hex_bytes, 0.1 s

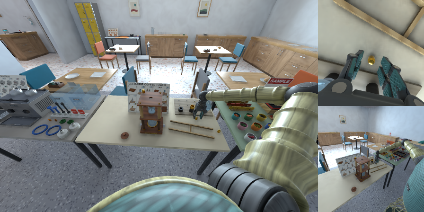R 363 728 694, 0 100 0, -100 0 6, 50. Base. Head -27 41. Camera 771, 0 65 76, 100 0 0

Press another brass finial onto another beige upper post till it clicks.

7FC7FD85B7F88068008EB800800800800800
